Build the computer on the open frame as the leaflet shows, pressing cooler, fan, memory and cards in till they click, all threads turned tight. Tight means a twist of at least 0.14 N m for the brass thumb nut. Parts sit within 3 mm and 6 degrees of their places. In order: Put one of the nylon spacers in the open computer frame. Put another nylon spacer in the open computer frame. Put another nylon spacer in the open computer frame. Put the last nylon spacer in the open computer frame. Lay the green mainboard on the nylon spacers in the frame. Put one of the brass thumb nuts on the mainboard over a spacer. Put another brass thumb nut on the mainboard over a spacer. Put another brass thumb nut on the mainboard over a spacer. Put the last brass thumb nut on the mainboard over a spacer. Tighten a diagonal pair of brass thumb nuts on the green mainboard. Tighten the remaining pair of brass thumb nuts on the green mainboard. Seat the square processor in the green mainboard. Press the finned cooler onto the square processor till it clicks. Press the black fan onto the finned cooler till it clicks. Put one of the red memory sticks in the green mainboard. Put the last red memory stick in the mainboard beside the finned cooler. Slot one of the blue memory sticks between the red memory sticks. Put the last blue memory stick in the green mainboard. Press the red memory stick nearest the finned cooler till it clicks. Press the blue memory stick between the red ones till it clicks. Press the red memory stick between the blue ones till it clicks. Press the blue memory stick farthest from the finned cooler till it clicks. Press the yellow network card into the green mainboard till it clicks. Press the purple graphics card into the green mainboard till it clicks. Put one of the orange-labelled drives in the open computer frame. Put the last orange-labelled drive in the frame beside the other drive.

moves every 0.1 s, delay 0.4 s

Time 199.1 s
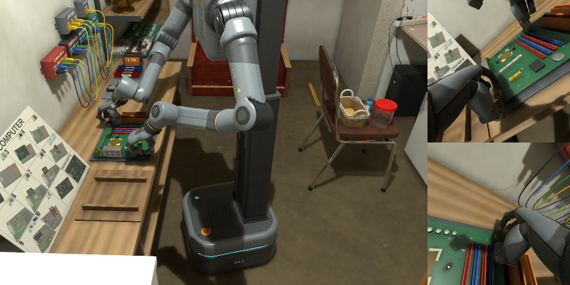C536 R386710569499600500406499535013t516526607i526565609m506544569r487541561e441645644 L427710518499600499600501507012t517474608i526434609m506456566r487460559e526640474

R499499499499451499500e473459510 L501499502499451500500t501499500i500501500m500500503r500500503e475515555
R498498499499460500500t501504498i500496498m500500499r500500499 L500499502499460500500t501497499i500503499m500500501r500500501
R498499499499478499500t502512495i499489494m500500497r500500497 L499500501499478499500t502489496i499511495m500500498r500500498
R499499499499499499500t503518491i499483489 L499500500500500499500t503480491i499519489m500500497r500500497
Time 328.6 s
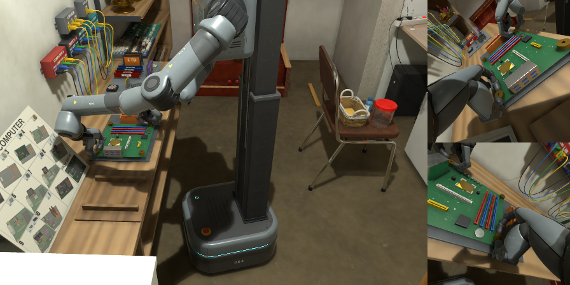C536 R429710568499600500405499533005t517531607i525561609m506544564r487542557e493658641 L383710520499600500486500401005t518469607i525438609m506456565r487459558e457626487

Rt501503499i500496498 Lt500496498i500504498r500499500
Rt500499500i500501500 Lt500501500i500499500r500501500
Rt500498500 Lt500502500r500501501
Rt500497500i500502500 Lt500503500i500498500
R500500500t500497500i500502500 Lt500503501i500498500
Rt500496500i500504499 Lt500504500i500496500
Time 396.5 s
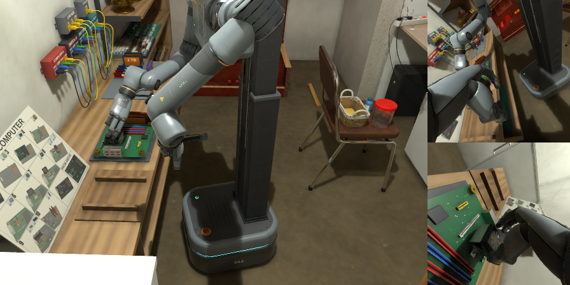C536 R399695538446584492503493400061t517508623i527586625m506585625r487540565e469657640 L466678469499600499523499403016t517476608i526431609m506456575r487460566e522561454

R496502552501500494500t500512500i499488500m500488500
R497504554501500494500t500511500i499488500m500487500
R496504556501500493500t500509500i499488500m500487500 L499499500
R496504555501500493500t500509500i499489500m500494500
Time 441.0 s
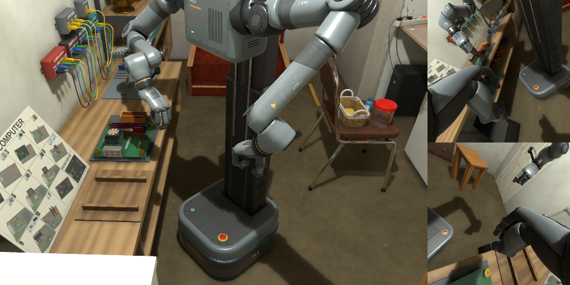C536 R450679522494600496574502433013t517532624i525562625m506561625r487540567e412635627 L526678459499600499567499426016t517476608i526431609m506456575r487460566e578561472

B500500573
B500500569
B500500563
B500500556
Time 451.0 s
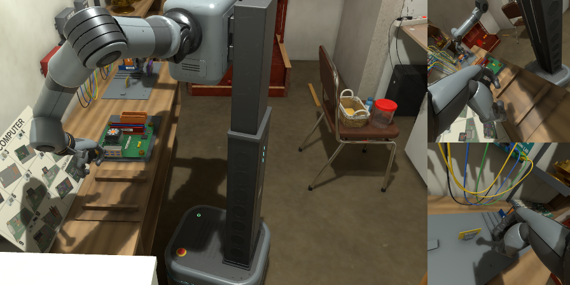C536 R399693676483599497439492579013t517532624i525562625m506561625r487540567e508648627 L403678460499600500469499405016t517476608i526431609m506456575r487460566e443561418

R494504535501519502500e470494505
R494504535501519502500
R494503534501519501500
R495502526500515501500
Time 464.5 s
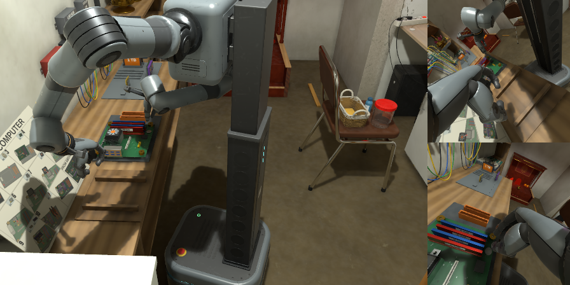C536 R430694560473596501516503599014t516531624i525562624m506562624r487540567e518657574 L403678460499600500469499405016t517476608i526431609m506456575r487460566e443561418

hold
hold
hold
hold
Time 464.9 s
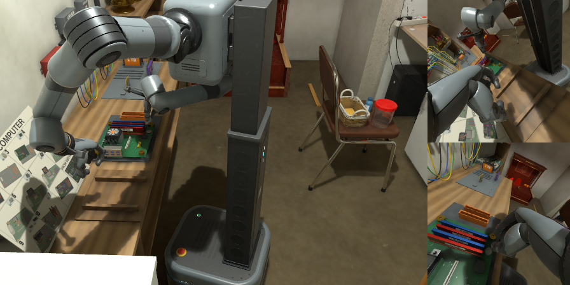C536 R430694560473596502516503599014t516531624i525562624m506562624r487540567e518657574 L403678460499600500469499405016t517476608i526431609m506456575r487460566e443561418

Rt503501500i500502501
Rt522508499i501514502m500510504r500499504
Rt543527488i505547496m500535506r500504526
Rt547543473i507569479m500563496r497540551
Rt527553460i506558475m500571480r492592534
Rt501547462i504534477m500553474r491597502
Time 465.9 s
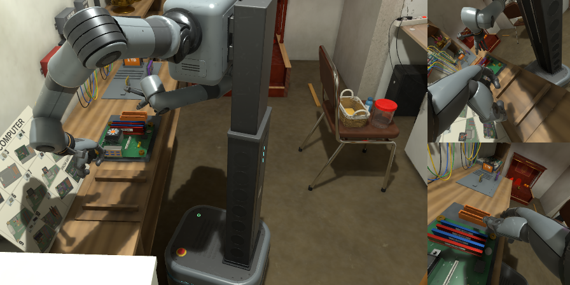C536 R430694560473596501516503599037t571572599i532628610m506624623r484580620e518657574 L403678460499600500469499405016t517476608i526431609m506456575r487460566e443561418

Rt484470512i492421524m500407496r508419511
Rt472459504i493426509m500415463r508406471
Rt470461497m500453451r505436449
Rt478473493
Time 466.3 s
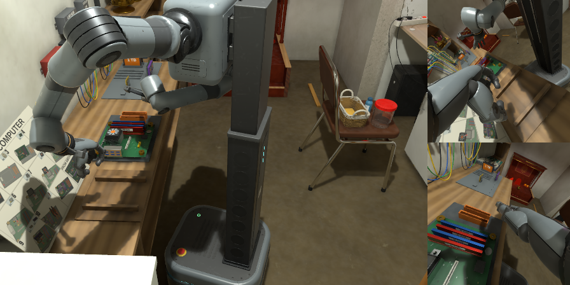C536 R430694560473596502516503599027t563598578i533637603m506646608r478642599e518657574 L403678460499600500469499405016t517476608i526431609m506456575r487460566e443561418

Rt487486496i500497499m500499490
Rt491494496i501507502m500500497r500500496
R499500500500498500500t492496496i501511504m500500499
R497500500501494499500t492496495i501513505
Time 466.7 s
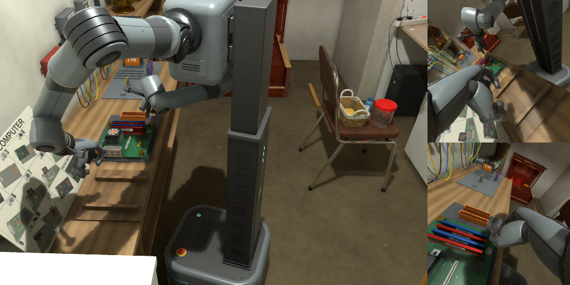C536 R430694560473596501516503599000t537558587i524550625m506546586r487542583e518657574 L403678460499600500469499405016t517476608i526431609m506456575r487460566e443561418

R495500499501489498500t493496496i501514506
R493501499502484498500t494496496i501515506
R492501499502482498500t494495496
R491501499502482498500
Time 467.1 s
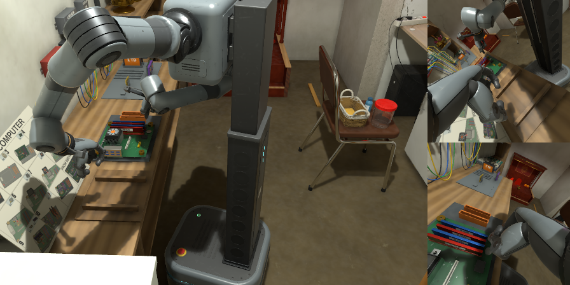C536 R430694560473596501515503599000t535547586i523536619m506544575r487540567e518657574 L403678460499600500469499405016t517476608i526431609m506456575r487460566e443561418

R492501499502482498500t495494496i501516506e494503520
R491500499502481498500t495493496i501517507e493503522
R491501499502482498500
R491501498502482498500t496493496
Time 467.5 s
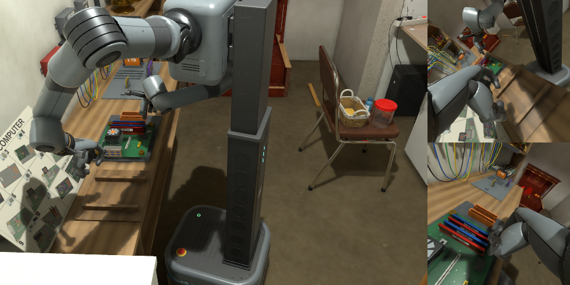C536 R427694559476597499494500600000t535546586i523535619m506544575r487540567e517658579 L403678460499600500469499405016t517476608i526431609m506456575r487460566e443561418

R492501498502482498500
R492500499503481498500
R491501499503481498500t494494495
R492501499502482497500t494495497
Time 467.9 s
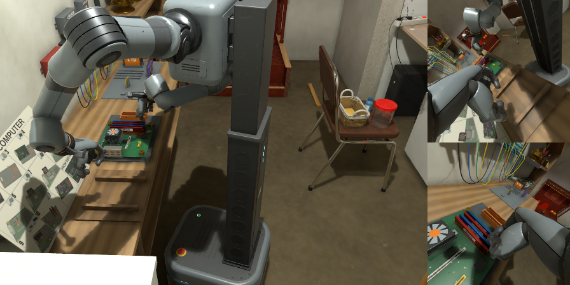C536 R423694558480598496467497594000t536545585i522534618m506544575r487540567e514659588 L403678460499600500469499405016t517476608i526431609m506456575r487460566e443561418

R491501499502482497500e491498520
R491501498502482498500t495495496
R491501498502482498500t494495495
R492500499502482498500t494495496
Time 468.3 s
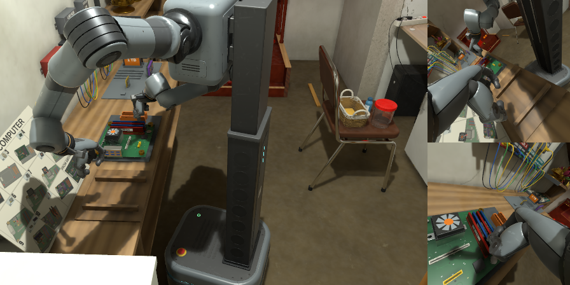C536 R420695558485599495442495582000t536544585i522534618m506544575r487540567e512659595 L403678460499600500469499405016t517476608i526431609m506456575r487460566e443561418

R492500499502482498500t495495496
R491501498502481498500
R491501498502482498500t494495495e487495519
R492501499502482498500t495495496
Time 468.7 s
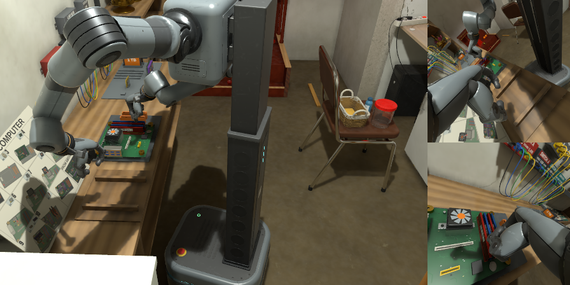C536 R416695557490599495422495563000t536544585i522534618m506544575r487540567e508658603 L403678460499600500469499405016t517476608i526431609m506456575r487460566e443561418

R492501499502482497500
R491501499502482497500t494495496
R492500498502483498500
R493500499502485498500t495495496
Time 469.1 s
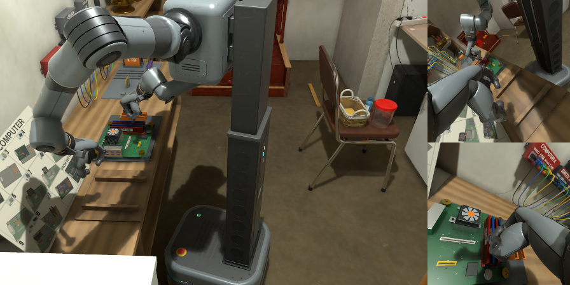C536 R412695556494600497408496539000t536544585i522534618m506544575r487540567e503656610 L403678460499600500469499405016t517476608i526431609m506456575r487460566e443561418

R495500499501489499500t494495495
R497500500500494499500
Rt495495495
R501500500500500500500t496495496
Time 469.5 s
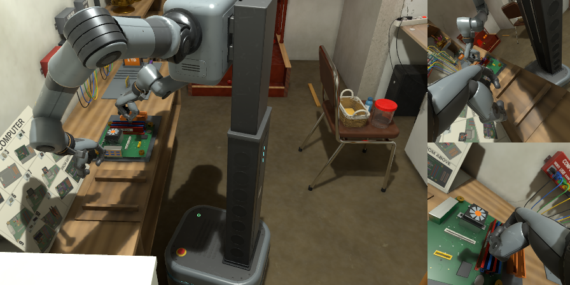C536 R409696555499600499401499513000t536544585i522534618m506544575r487540567e498654617 L403678460499600500469499405016t517476608i526431609m506456575r487460566e443561418

Rt494495495
Rt494495496
Rt495495495
hold
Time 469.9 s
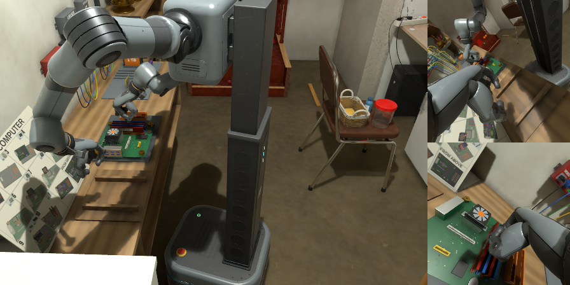C536 R408696555500600500400500502000t536544585i522534618m506544575r487540567e495652619 L403678460499600500469499405016t517476608i526431609m506456575r487460566e443561418

Rt494495495
R500501500t494495496
R499503499t495495495
R499504499500500501500t494495495
R499504499t494496496
R500505500t495495496
R500505500t495495495
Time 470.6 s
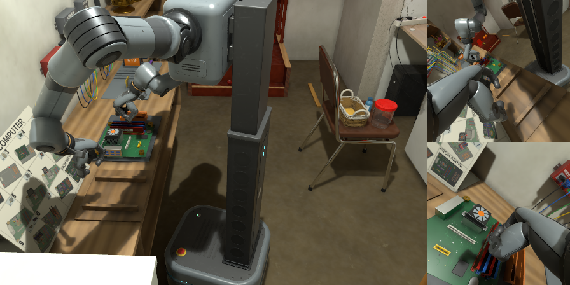C536 R408696555500600501400500502000t536544585i522534618m506544575r487540567e496652619 L403678460499600500469499405016t517476608i526431609m506456575r487460566e443561418

R500506500t494495495
R500509500t495495495
R500511500
R500512500e500499501
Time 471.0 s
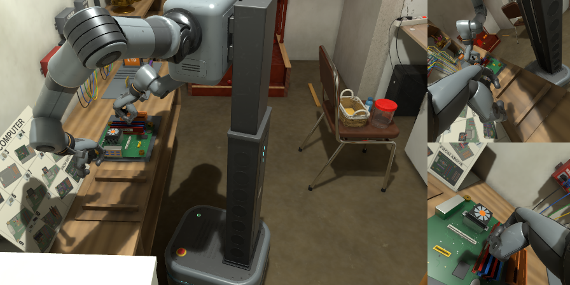C536 R407698555499600500400499502000t536544585i522534618m506544575r487540567e496653619 L403678460499600500469499405016t517476608i526431609m506456575r487460566e443561418

R501515501t494495495i502521509e500499502
R502517502i502524510
R503518502t495495495i502526511
Ri503530512
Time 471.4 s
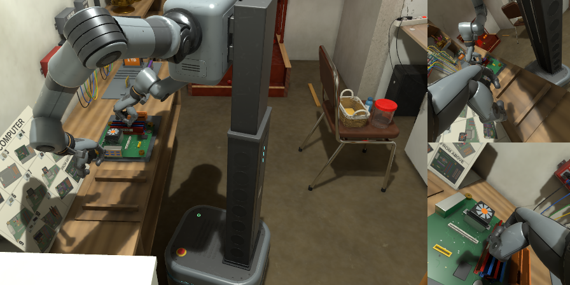C536 R407701554499600500400499502000t536543585i522533617m506544575r487540567e496653618 L403678460499600500469499405016t517476608i526431609m506456575r487460566e443561418

R506517502t494496495
Rt494497496i503536513
Rt496497498i503532512
R503516502t498499498i503534512
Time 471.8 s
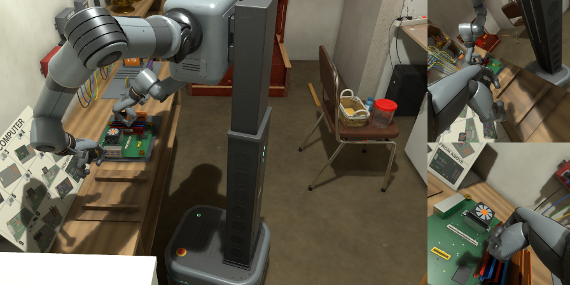C536 R406701554498600500400498502000t536543585i522529615m506544575r487540567e495652618 L403678460499600500469499405016t517476608i526431609m506456575r487460566e442561418

R502513502t498500498i503534513
R502508502t497501498i503535513
R501501502i503535512
R499497502t497502498i503531510
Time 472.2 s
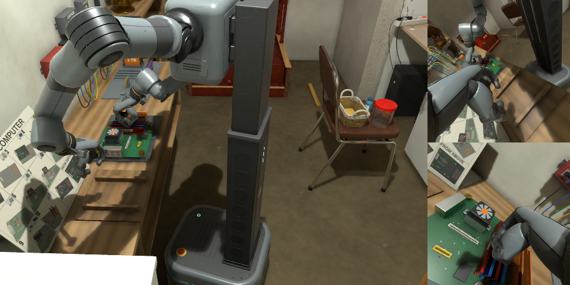C536 R407701554498600500400498502000t530541581i523536616m506544575r487540567e495652619 L404678460498600500469499405016t517476608i526431609m506456575r487460566e442561418

R497496502i502525506
R497497502i501513502
R499498505t499501499i500505501
R501498508i499490498
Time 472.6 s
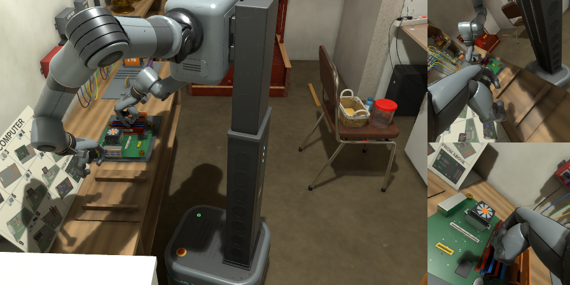C536 R408700554499600500400499502000t527541581i523544622m506544575r487540567e496652619 L403678460498600500469499405016t517476608i526431609m506456575r487460566e443561418

R502499508i499486497
R501501507t499501500i499485496
R499504504
R499506501
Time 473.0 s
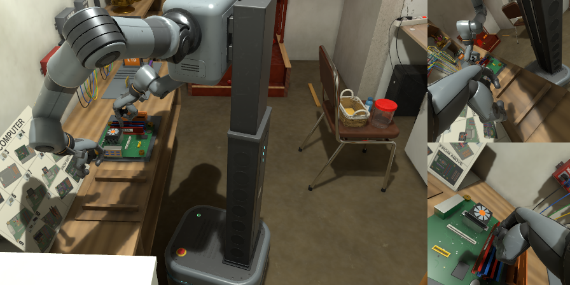C536 R407698555499600500400499502000t525543581i525563628m506544575r487540567e496652619 L402678460499600500469499405016t517476608i526431609m506456575r487460566e443561418

R500509499
R501513500500500500500i500499500
R502517501
R503519501
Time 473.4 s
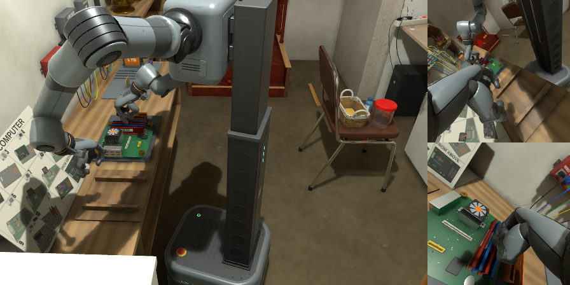C536 R407699558499600501400499502000t524544581i524548624m506544575r487540567e497651621 L403678460499600500469499405016t517476608i526431609m506456575r487460566e443561418

R504521501i500505502
R505523501e501501501
hold
Ri501507503
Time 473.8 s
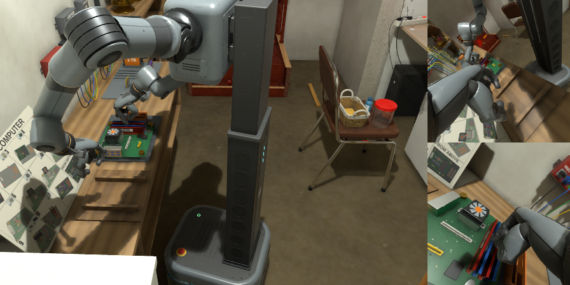C536 R406700558497600500400497502000t524543581i523543622m506544575r487540567e497651621 L403678460498600500469499405016t517476608i526431609m506456575r487460566e443561418

Ri501508503
Ri501509504
R506521501i501510504
R506518501t500502499i501510504
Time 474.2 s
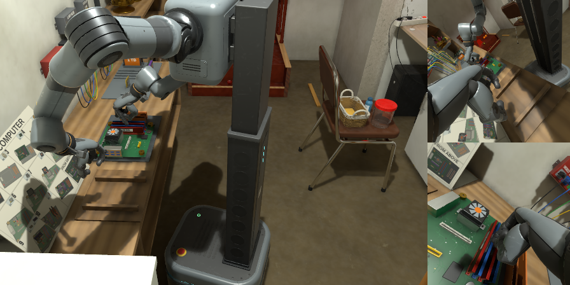C536 R406700558496600500400496502000t523543581i523541621m506544575r487540567e496651621 L403678460498600500469499405016t517476608i526431609m506456575r487460566e442561418

R506514501i501513505
R505506501i501513505
R504500501
R502497501i501511503
R500496502
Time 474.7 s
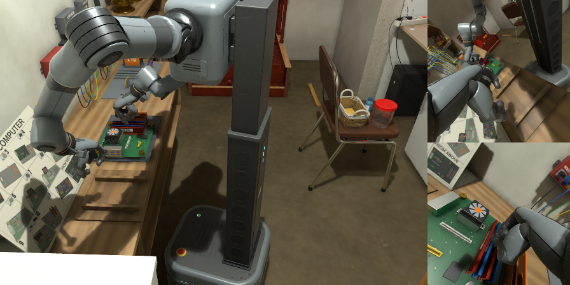C536 R406700558497600500400497502000t523543581i523542622m506544575r487540567e496651621 L403678460498600500469499405016t517476608i526431609m506456575r487460566e443561418

R500497504i500499500
R501499507i500496499
R501500508i500496499
R500501507i500496499
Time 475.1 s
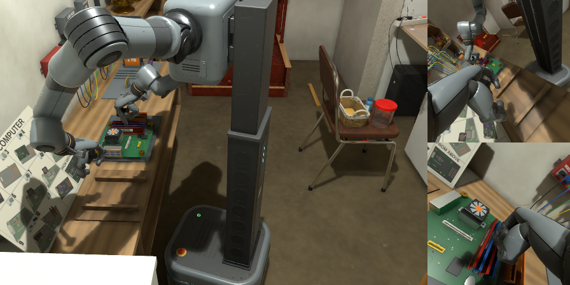C536 R408699558499600500400499502000t523544580i524552625m506544575r487540567e497652621 L403678460499600500469499405016t517476608i526431609m506456575r487460566e443561418

R500503504
R500506502
R500510500
R500513500
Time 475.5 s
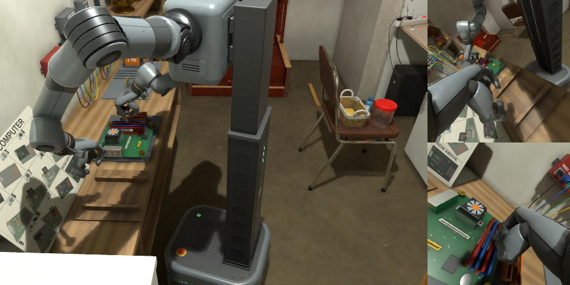C536 R408698561499600500400499502000t523544580i524549625m506544575r487540567e498651623 L403678460499600500469499405016t517476608i526431609m506456575r487460566e443561418

R502517501
R503520502
R503522502
R504523502
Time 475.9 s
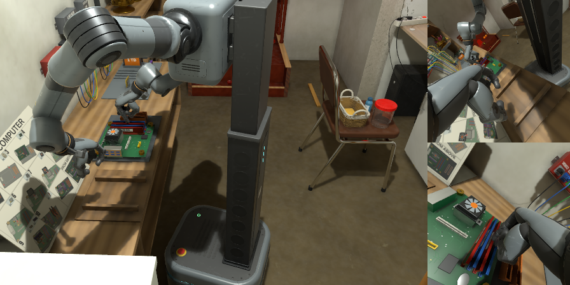C536 R407699562498600500400498502000t523544581i523546623m506544575r487540567e498650623 L403678460499600500469499405016t517476608i526431609m506456575r487460566e443561418

hold
R505523502
Ri500506502
hold
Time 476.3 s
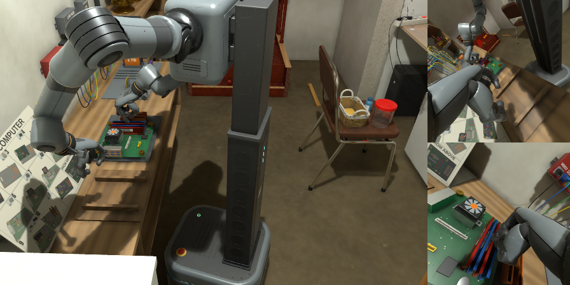C536 R406700561496600500400496502000t523543581i523542622m506544575r487540567e498650623 L403678460498600500469499405016t517476608i526431609m506456575r487460566e443561418

R506521502
R505518502t500502499i501507503
R504514502i501508503e500499501
R504506502e500498503
R504500502t501502499i501509503e500499502
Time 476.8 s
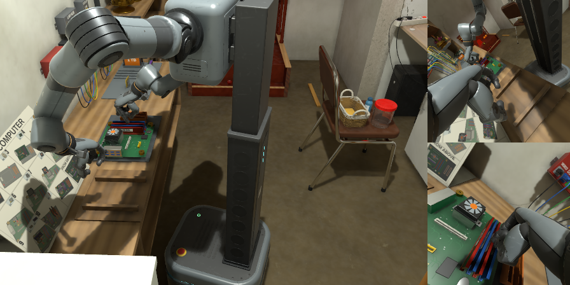C536 R406700561496600499400496502000t523541581i523542622m506544575r487540567e498651623 L403678460498600500469499405016t517476608i526431609m506456575r487460566e443561418

R502497501i501509503e500499501
R501495502
R500496504i500501500
R500499507i500496499
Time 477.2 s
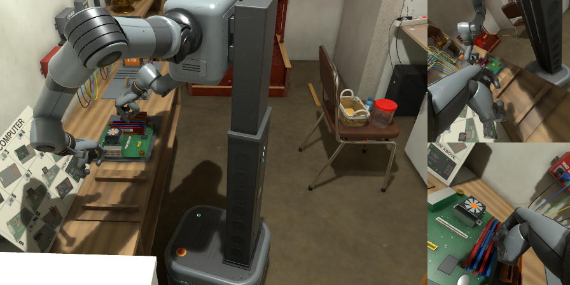C536 R407699562498600500400498502000t523543581i523546623m506544575r487540567e498650624 L403678460499600500469499405016t517476608i526431609m506456575r487460566e443561418

R500500508i500495498
R500501507
R500504504
R500507501
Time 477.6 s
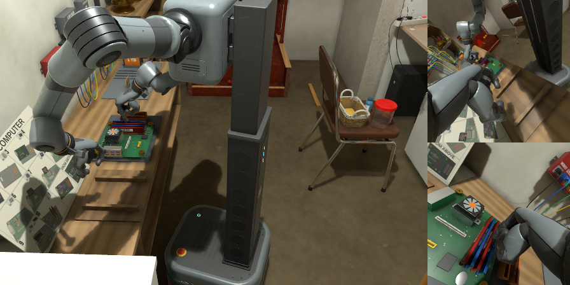C536 R408698563499600500400499502000t524544581i524551625m506544575r487540567e498650624 L403678460499600500469499405016t517476608i526431609m506456575r487460566e443561418

R500510500
R501513500i500504502
R502517501i500504502
R503520501i500504502
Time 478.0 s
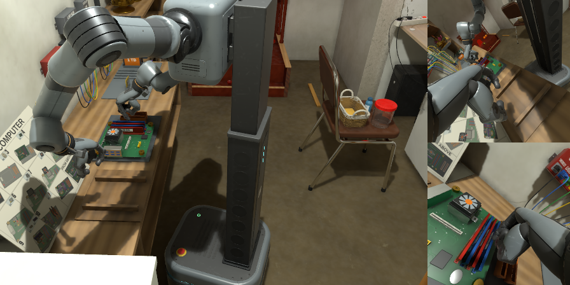C536 R408699565499600500400499502000t524544581i523547623m506544575r487540567e499649626 L403678460499600500469499405016t517476608i526431609m506456575r487460566e443561418

R504522501
R505523501i501507503
Ri501509503
R498501500500500500500
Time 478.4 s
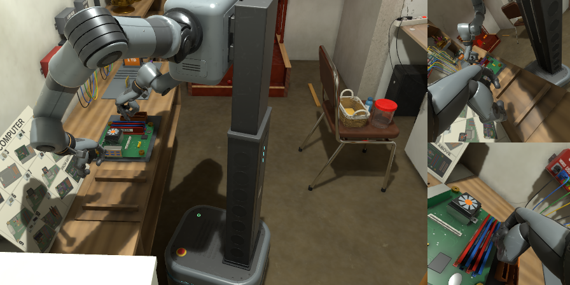C536 R406700565497600500400497502000t524543581i523542622m506544575r487540567e499649625 L403678460498600500469499405016t517476608i526431609m506456575r487460566e443561418

hold
Ri501507502
Ri500504501
hold
